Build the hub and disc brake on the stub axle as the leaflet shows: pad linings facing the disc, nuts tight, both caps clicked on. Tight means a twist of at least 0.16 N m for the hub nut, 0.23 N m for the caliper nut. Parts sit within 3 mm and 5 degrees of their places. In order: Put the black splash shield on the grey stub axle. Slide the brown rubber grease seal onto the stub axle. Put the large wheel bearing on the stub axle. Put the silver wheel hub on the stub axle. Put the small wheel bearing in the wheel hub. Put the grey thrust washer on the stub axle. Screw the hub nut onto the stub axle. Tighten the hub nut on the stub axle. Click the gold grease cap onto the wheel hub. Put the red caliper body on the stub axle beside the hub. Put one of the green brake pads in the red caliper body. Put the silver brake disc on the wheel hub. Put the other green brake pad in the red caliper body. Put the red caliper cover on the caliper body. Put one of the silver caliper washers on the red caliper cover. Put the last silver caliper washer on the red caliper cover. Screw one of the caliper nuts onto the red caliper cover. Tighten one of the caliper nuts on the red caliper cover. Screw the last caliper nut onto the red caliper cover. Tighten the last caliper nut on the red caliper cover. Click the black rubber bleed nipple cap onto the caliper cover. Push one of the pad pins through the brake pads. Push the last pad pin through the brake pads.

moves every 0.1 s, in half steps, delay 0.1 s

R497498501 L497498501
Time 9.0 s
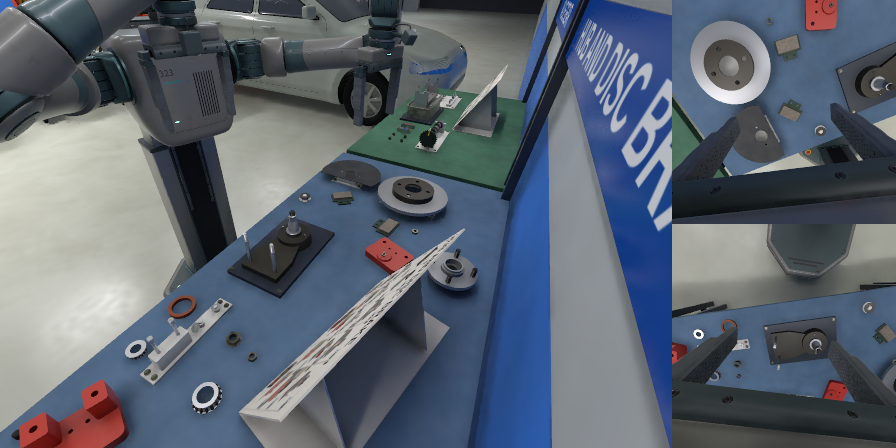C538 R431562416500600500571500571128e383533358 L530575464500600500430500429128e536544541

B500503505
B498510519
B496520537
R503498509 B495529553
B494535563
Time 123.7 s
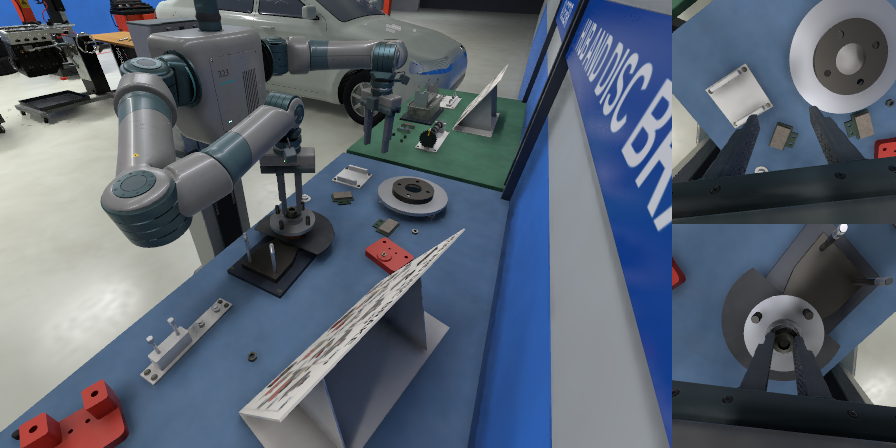C538 R474624420500600500400500494026e429571350 L537610494500600500563500422071e552553576

hold
R497498501500504500514
hold
hold
hold
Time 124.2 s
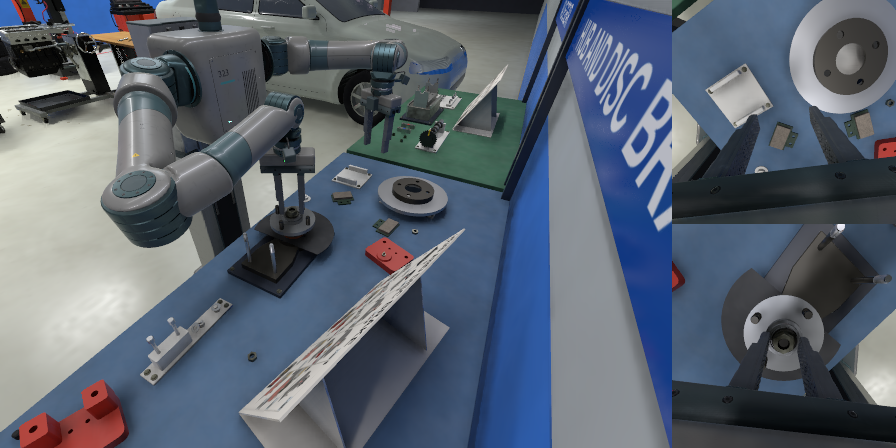C538 R474624420500600500400500495040e429571350 L537610494500600500563500422071e552554576

R498494499500502500500
R497474497500504500500
R494454486500506500500e489448488
R485444455500514500500e452430472
R471448418500524500500e406434460
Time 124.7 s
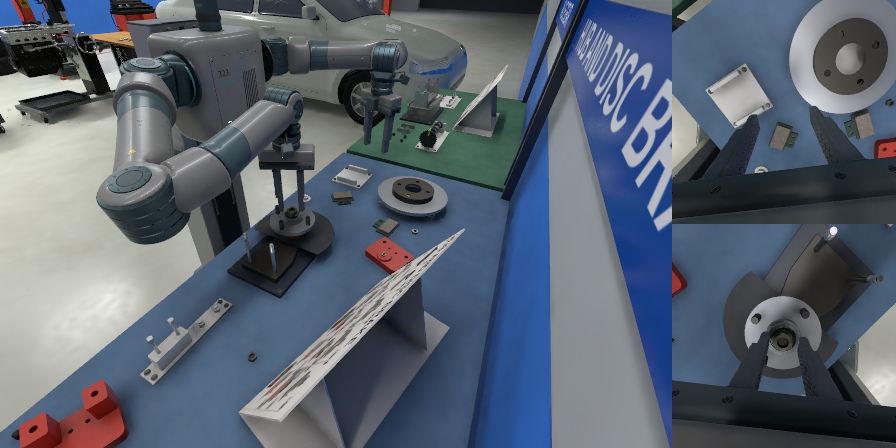C538 R474619418500600500400500499040e428565349 L537610494500600500563500422071e552553576

R458466380500536500500e361458454
R449484354500544500500e335478459
R446500338500552500500
R443510333500556500531
R443518333500560500500
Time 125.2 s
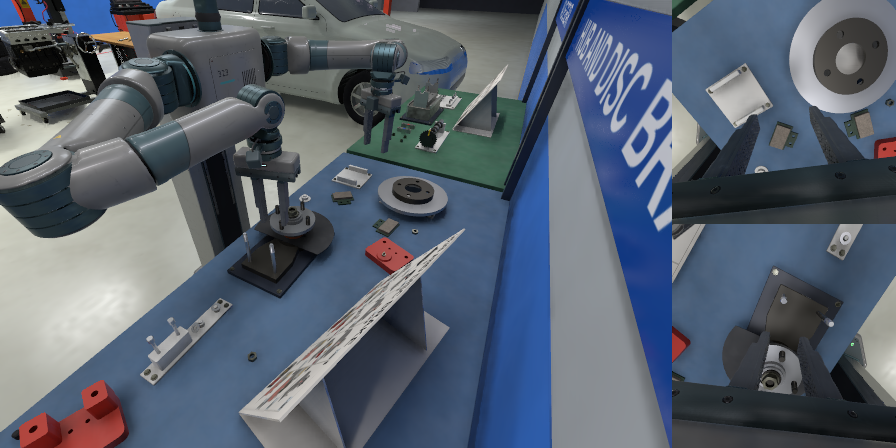C538 R465616391500600501404500528042e397560342 L537610494500600500563500422071e552553576

R443520333498564499500
R443520333498566499500
R444520331497568501500
R443520333497570501500
R443520333497570501500
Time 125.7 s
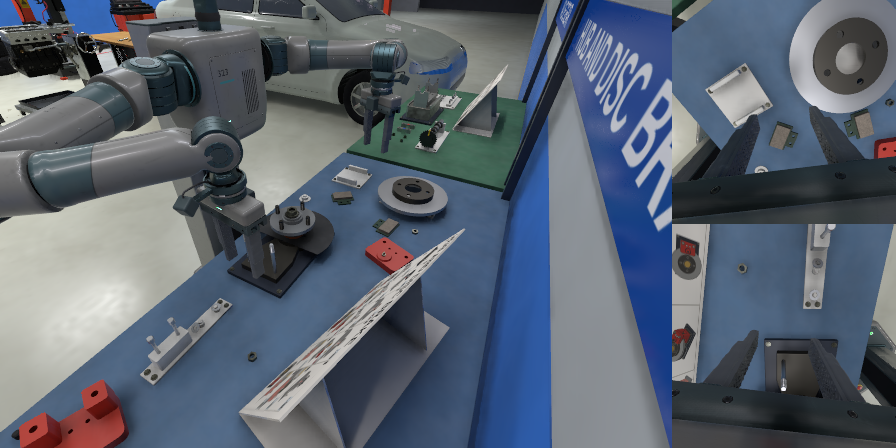C538 R454620358500600501425499566071e370559343 L537610494500600500563500422071e552553576

R445518334498572499500
R445518334498570499500
R445518334496570499500
R445520334496568501500
R445520334496566501500
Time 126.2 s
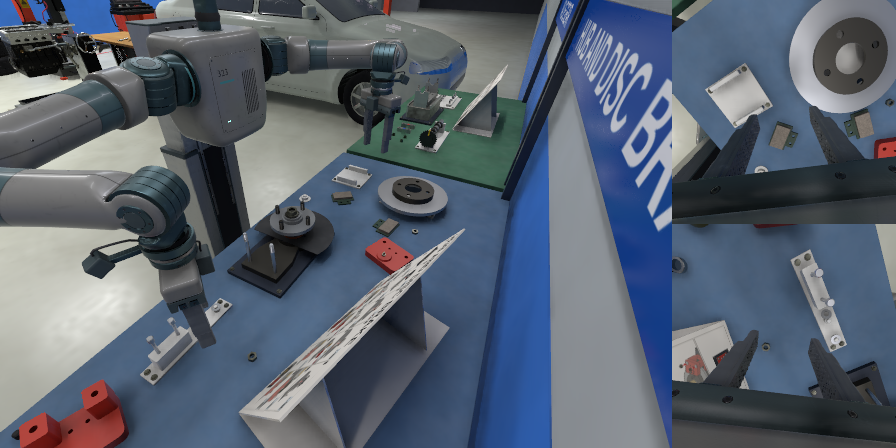C538 R443624325500600501464499593071e360558346 L537610494500600500563500422071e552553576

R445520334497564501500e512500495
R445520334497562501500
R448520337497558501500
R452522347497552501500
R458524361496544501500
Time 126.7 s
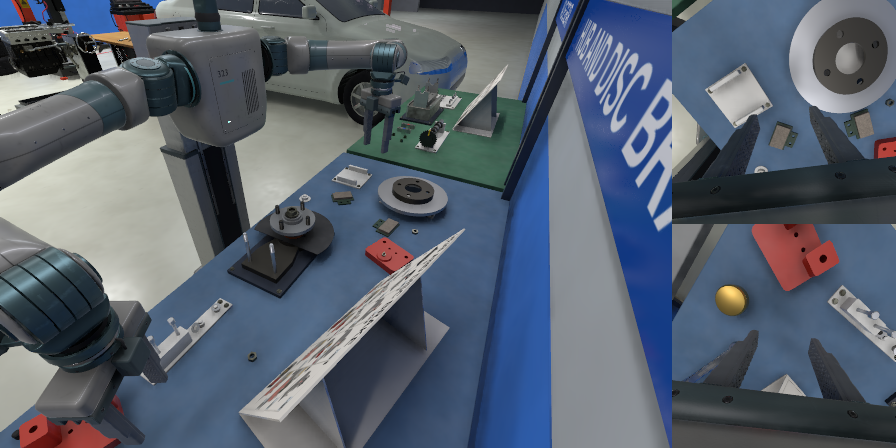C538 R432628293500600502504498600071e364558344 L537610494500600500563500422071e552554576

R463526384496534501500
R470526407496526501500
R482528438496516499500
R490528463496510499500
R498520485
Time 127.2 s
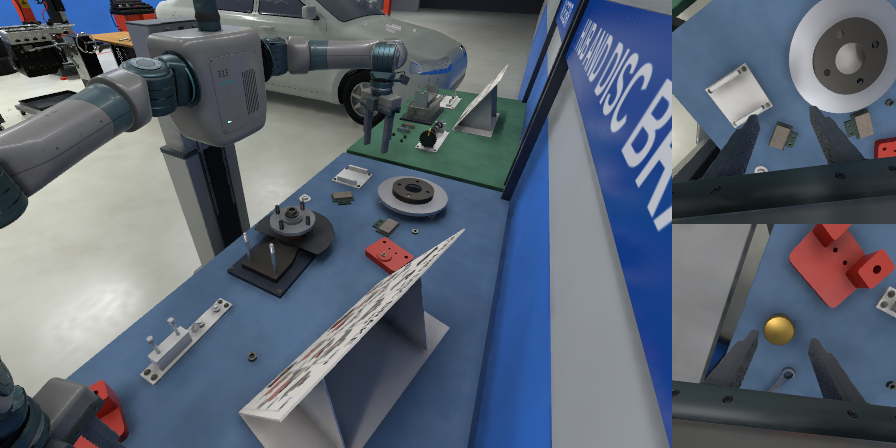C538 R425634275500600501522499597071e374561343 L537610494500600500563500422071e552554576

R501512496497502501500
hold
hold
hold
hold
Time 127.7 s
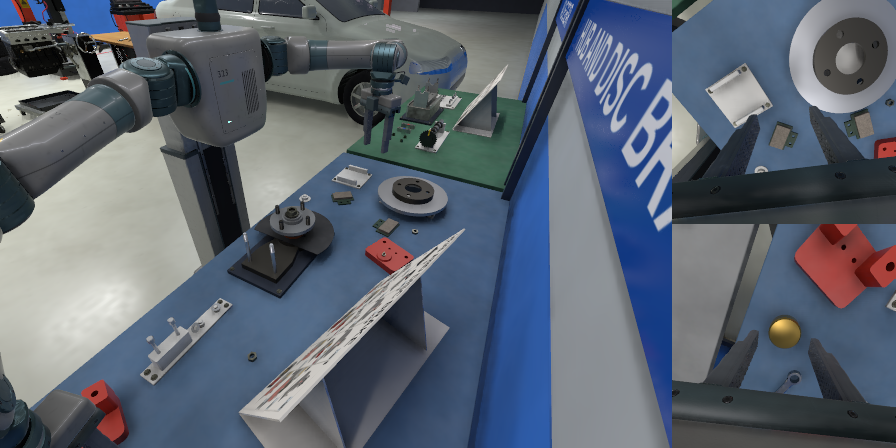C538 R425636274500600500523500597071e375562343 L537610494500600500563500422071e552554577

hold
R501496504
R503494505
hold
R501494504
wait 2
R499500504
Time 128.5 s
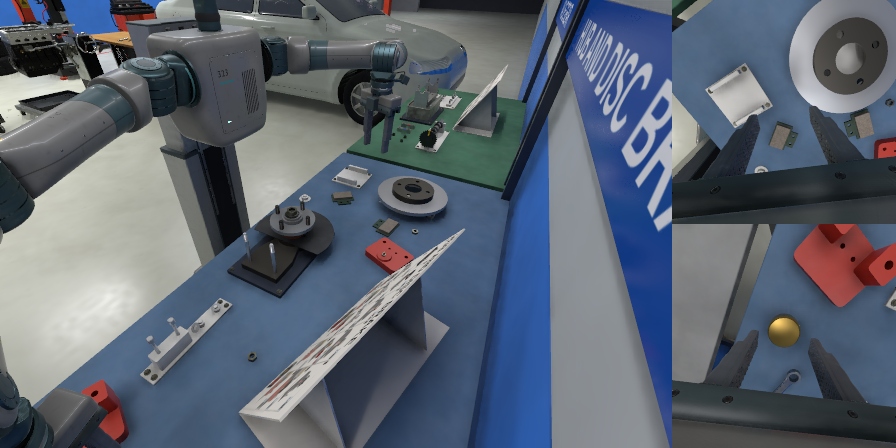C538 R426636274500600500523500597071e375562343 L537610494500600500563500422071e552554576

R499518504
R497540503
R497560503
R497566501
R499560504
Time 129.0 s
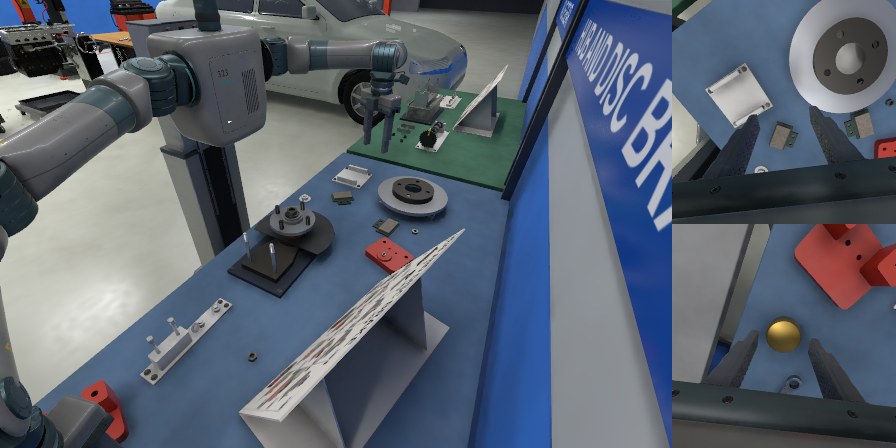C538 R426644274500600500523500597071e376565343 L537610494500600500563500422071e552554576

R499544504
R501526504
hold
R499502502
hold
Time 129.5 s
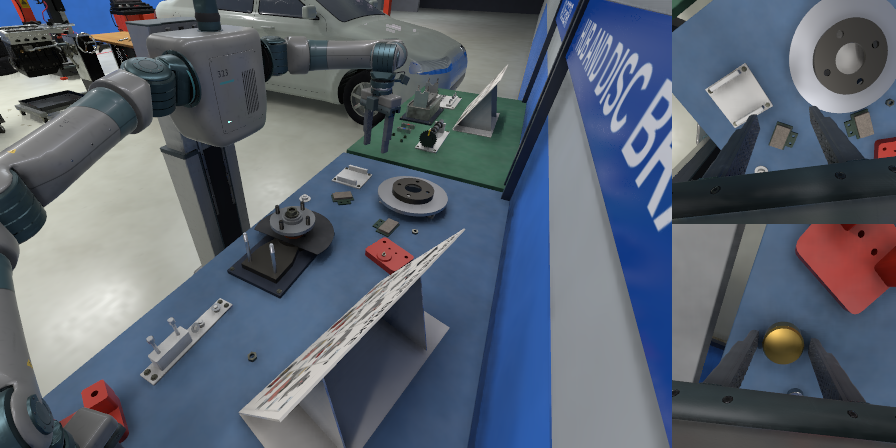C538 R426650274500600500523500597071e377567343 L537610494500600500563500422071e552554576

R499496502500500500460
R499496502500500500460
R499496502500500500460
R499496502500500500490
R499496504500500500490
R499496504500500500490
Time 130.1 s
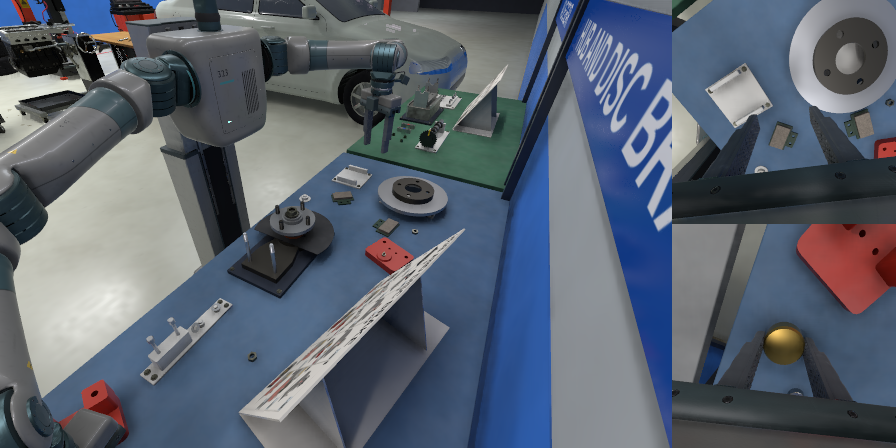C538 R426650274500600500523500597054e377567343 L537610494500600500563500422071e552554576

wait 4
R502480513498496499500
R508464528498492499500
R518450558500482500500
R527444588501474498500
R536444620503464499500
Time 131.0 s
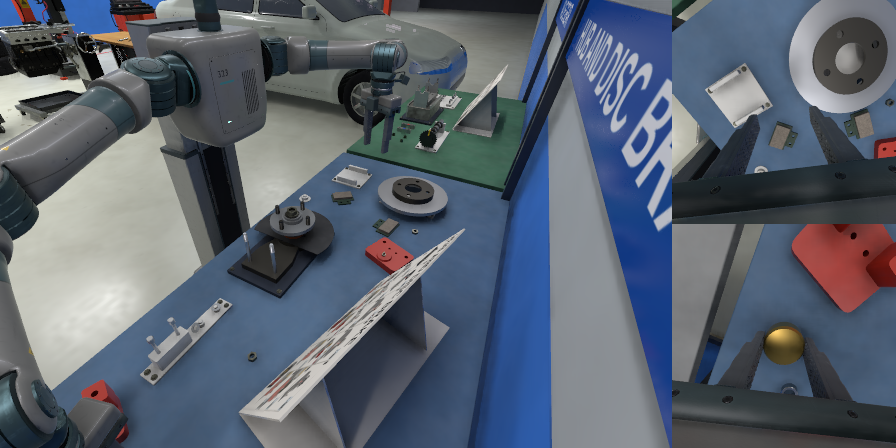C538 R427645279500600500518501598054e371564343 L537610494500600500563500422071e552554577

R542446641503454499500
R546448655502446501500
R548448660502440501500
R550450662502438501500e478480504
R550450662504434499500
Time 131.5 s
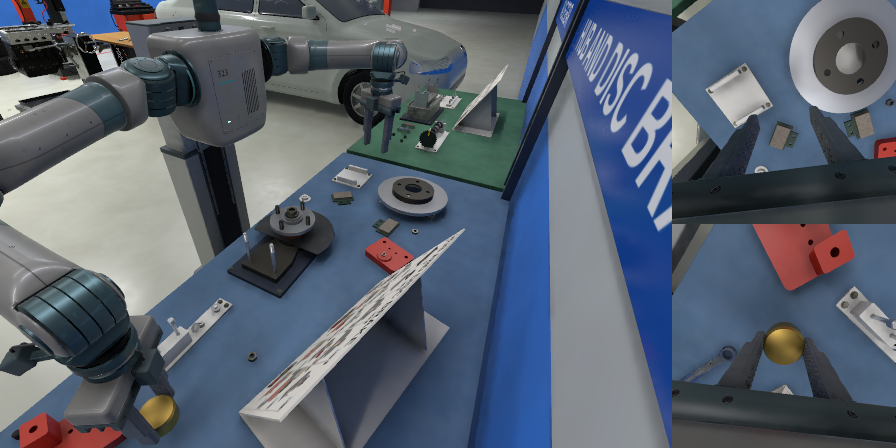C538 R436636306500600499485501599054e360560346 L537610494500600500563500422071e552554576

R552452663504432499500
R549452664504428501500
R549452664502426501500
R550450662502424501500
R552452663502424501500
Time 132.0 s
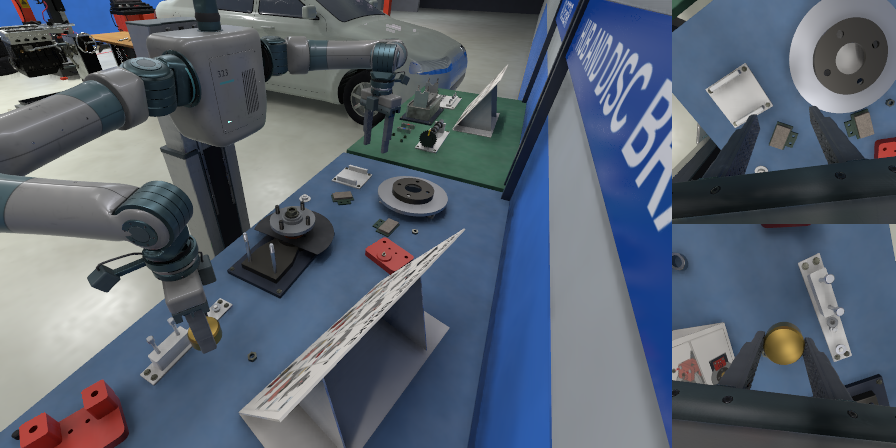C538 R446627337500600499442501582054e362558345 L537610494500600500563500422071e552554576

R552450663502424501500
R552452663502426501500e589502484
R550452662502426501500
R550452662502426501500
R550452662502428501500
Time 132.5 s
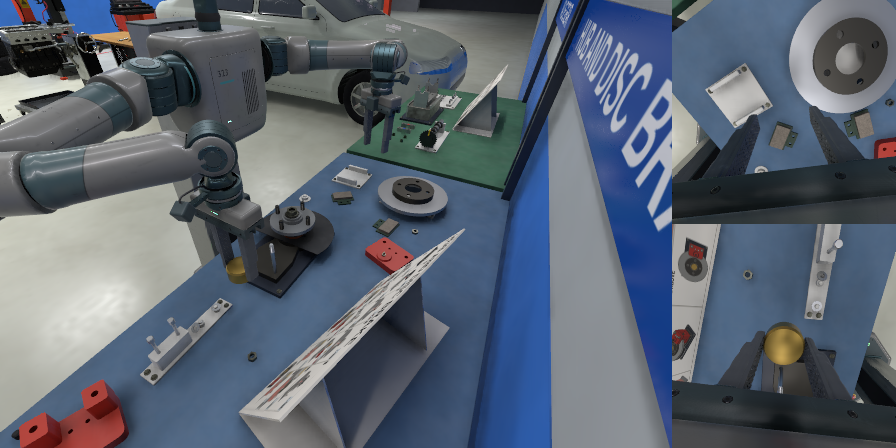C538 R457618367500600499410500544054e379559342 L537610494500600500563500422071e552553576

R551452665502430501500
R551454665502434501500e665490508
R551462665502438501500
R548474662502442501500
R546496648502448501500
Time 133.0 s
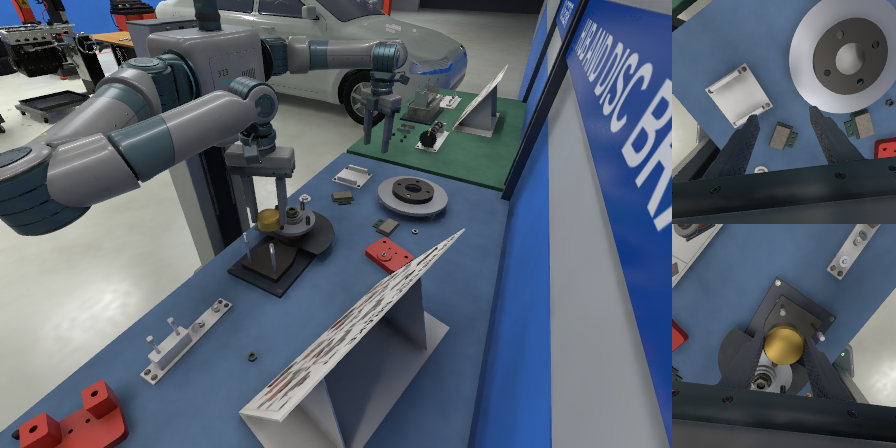C538 R467610399500600499400500500054e410558343 L537610494500600500563500422071e552553576

R539520630502456501500
R527546594502466501500
R514564561502476501500
R505562531501484498500
R500552513501492498500
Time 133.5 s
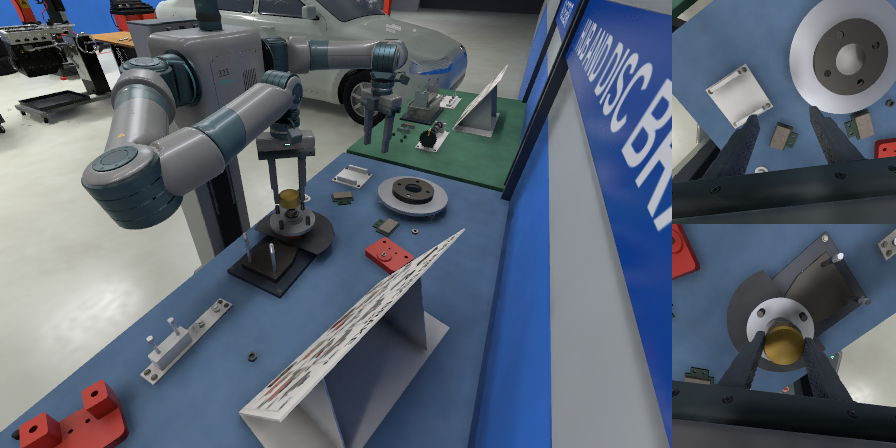C538 R474616419499600500404499474054e430564349 L537610494500600500563500422071e552553576

R499532504
hold
hold
hold
hold
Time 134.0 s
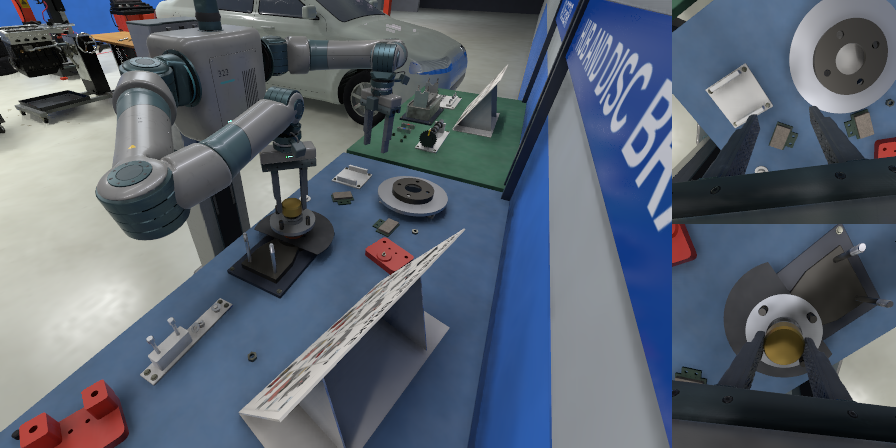C538 R474621420500600500404500472054e430567350 L537610494500600500563500422071e552553576

R497498501
hold
hold
R496500499
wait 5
R499500502
R499502502
R499506502
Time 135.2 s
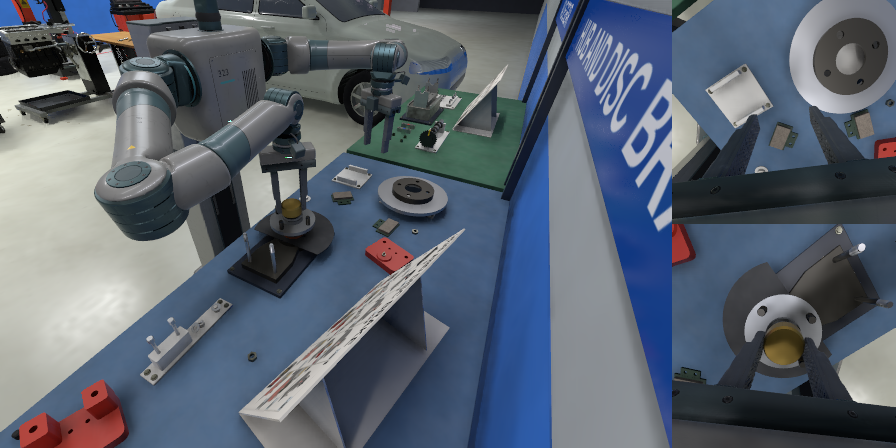C538 R474622420500600500404500472054e429567350 L537610494500600500563500422071e552553576

R499508502
R500510500
R500510500
R498512499
R497512501
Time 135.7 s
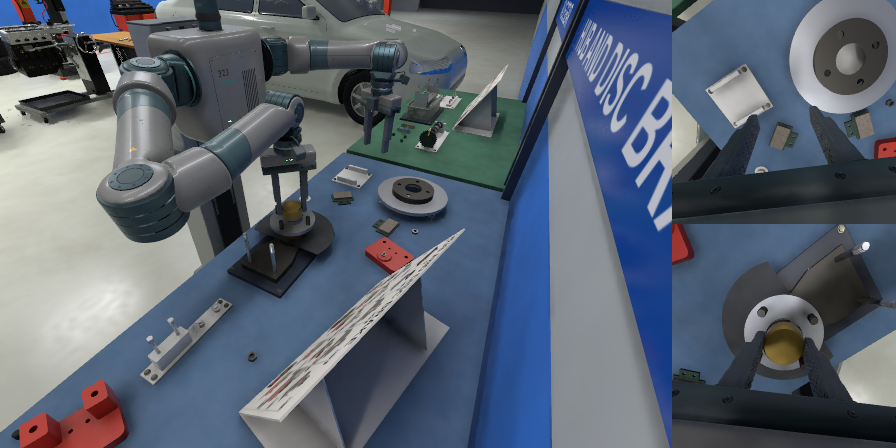C538 R475624420500600500404500471054e429569350 L537610494500600500563500422071e552553576

hold
hold
R497498501
hold
hold
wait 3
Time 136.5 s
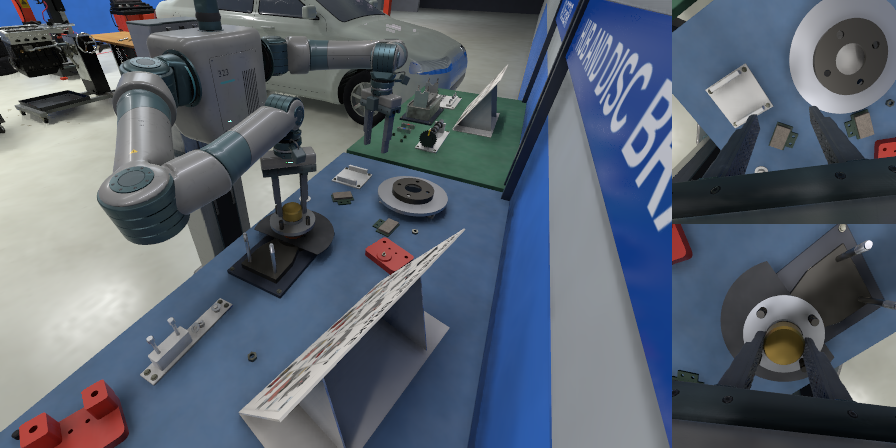C538 R474625420500600500404500472054e429569350 L537610494500600500563500422071e552553576

R497502501
R497504501
R497506501
R497508501
R497510501
R497512501
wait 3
R497504501
R497498501
R497496501
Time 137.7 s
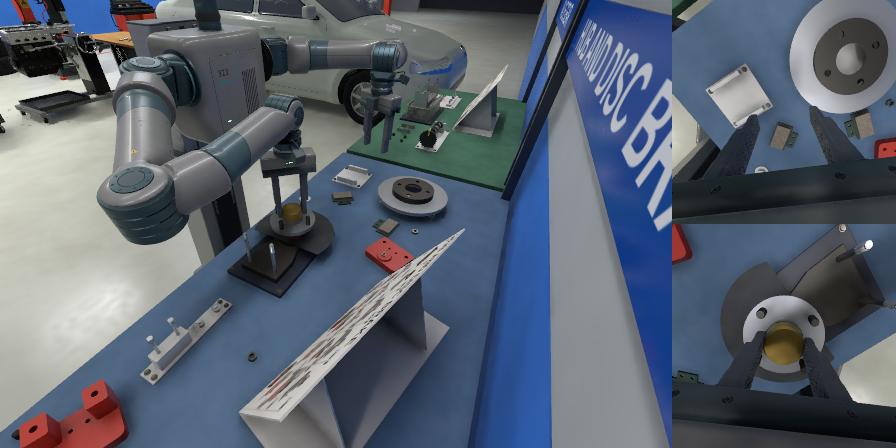C538 R474625420500600500404500472054e429570350 L537610494500600500563500422071e552554576

hold
R497498501
R497500501
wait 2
R497500501500500500515
hold
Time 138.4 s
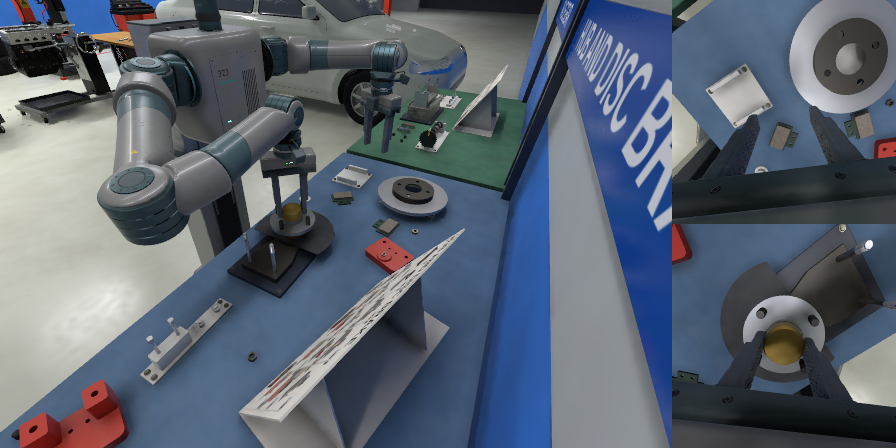C538 R474625420500600500404500472054e429570350 L537610494500600500563500422071e552553576

hold
hold
R499494502
R499476502
R497454497
R485432481500498500500
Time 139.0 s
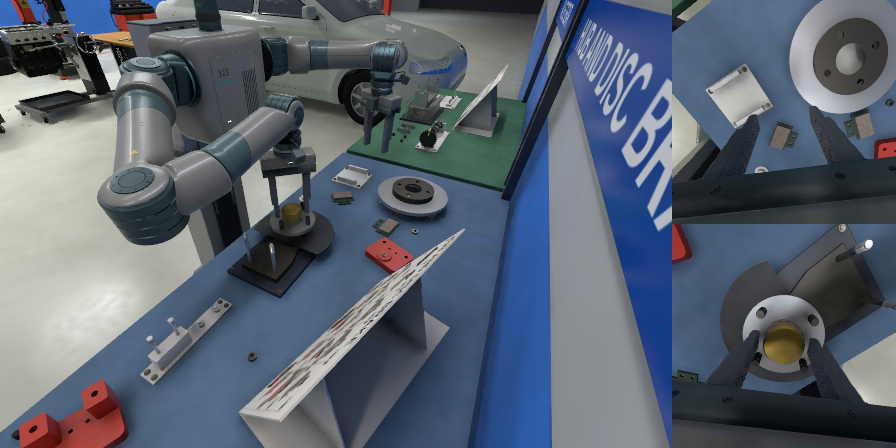C538 R474624420500600500404500472069e429568350 L537610494500600500563500422071e552553576

R469424457500496500500
R451436424500494500500
R434458397500492500500
R424482382499490502500
R420496374499488502500
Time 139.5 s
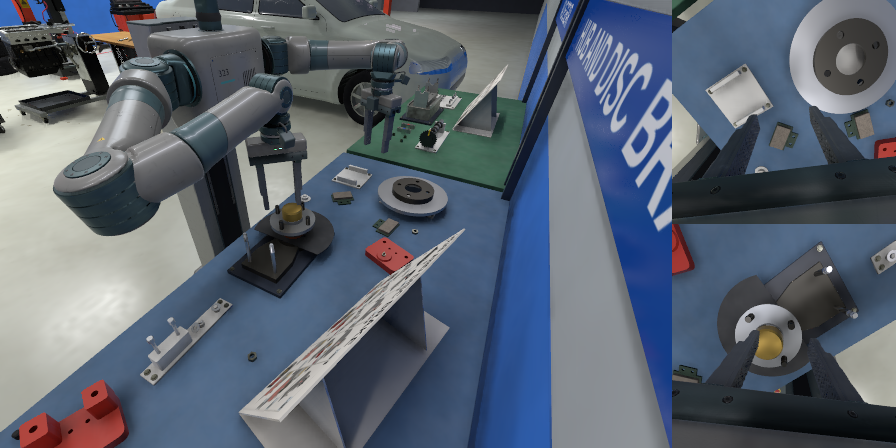C538 R467612408500600500405500468069e410561343 L537610494500600500563500422071e552553576

R418506374499488502500e319486481
R419508372500488500540
R418510374500488500540
R418512374500486500540
R418512374498486499521
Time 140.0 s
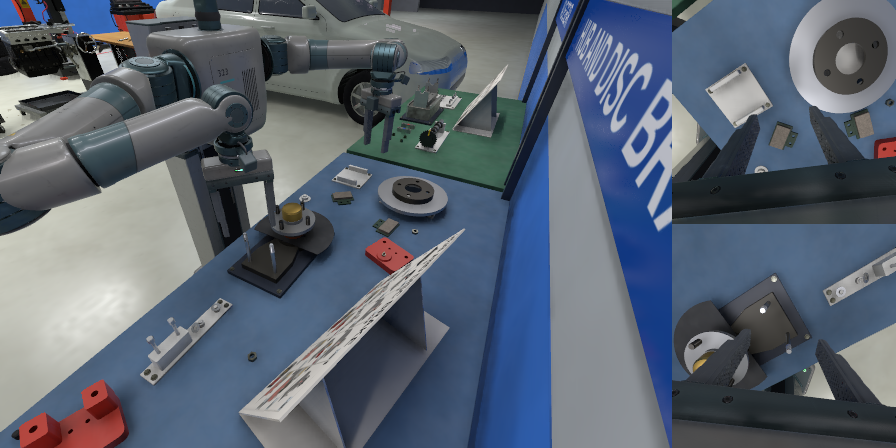C538 R451614383500600501408500460109e375558342 L537610494500600500563500422071e552553576

R419512372498486499500
R419512372498486499500
R418512374498484499500
R418512374497484501500
R418512374497484501500
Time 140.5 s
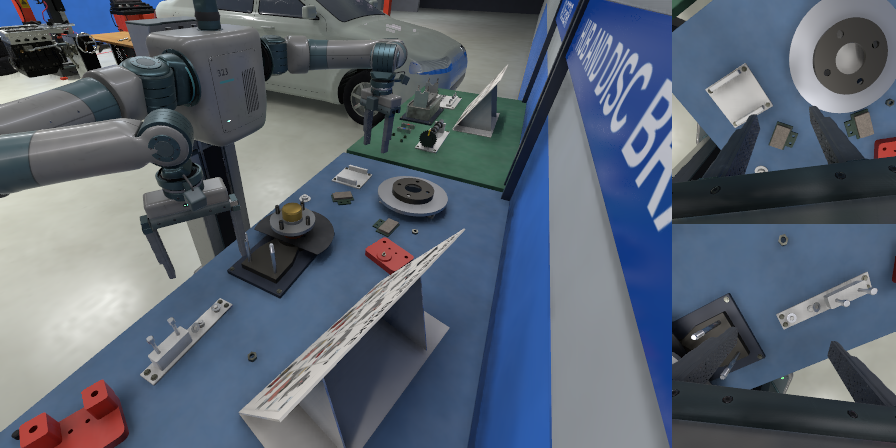C538 R435617358500600501413501451128e349553349 L537610494500600500563500422071e552553576

R418510374497486501500
R418510374498486499500e439484529
R418510374498486499500e450490524
R418512374498488499500
R418512374498488499500
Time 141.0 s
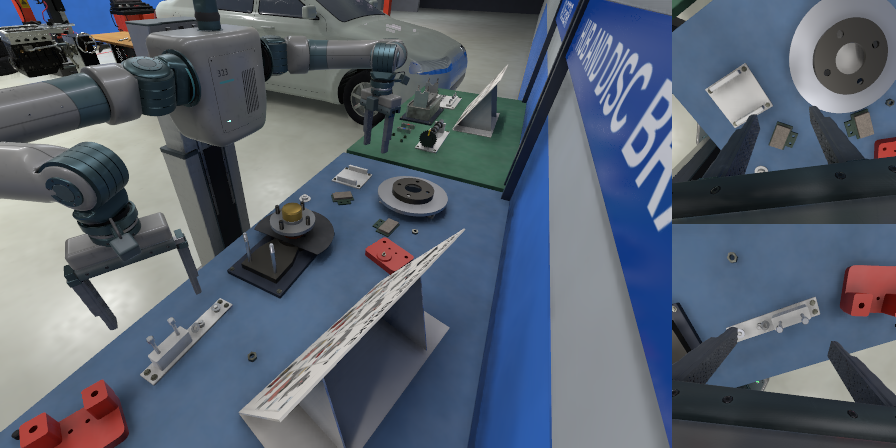C538 R419619333500600501418500443128e336550356 L537610494500600500563500422071e552554576

R420514374498488499500
R423516379497488501500
R427518385497490501500
R435520400497492501500
R446522418
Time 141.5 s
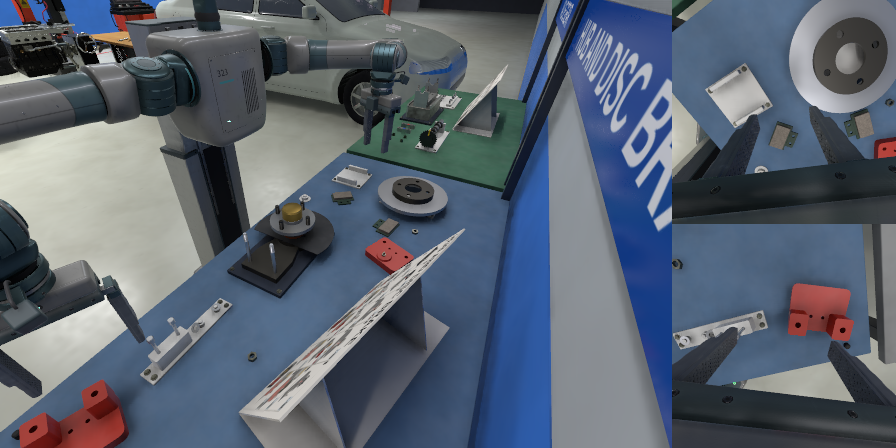C538 R404623309500600501423501437128e334549357 L537610494500600500563500422071e552553576

R463526444497496501500
R479528468
R490522484
hold
R498502499498500499500
